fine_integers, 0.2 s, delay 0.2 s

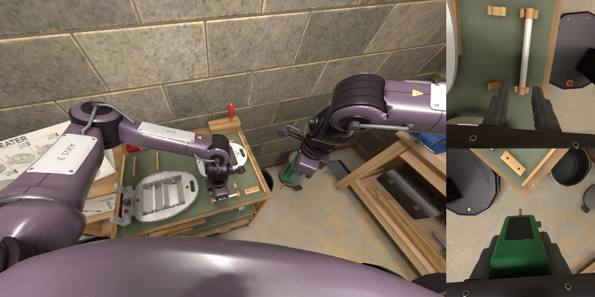R 380 -206 291, 0 0 -100, 92 -40 0, 42. L 360 42 104, 1 1 -100, -94 -34 -1, 26. Base. Head 5 54. Camera 130 3 740, 58 5 -81, 9 -100 0
38015,-20636,29079,26242,17219,61,4216,35987,4228,10392,-25614,17951,-49,2642,0,0,0,862,9419

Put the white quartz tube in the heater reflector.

38021,-20490,29232,26227,17210,49,3118,35641,3776,10432,-25626,18076,7,2642,1,0,1,860,9416
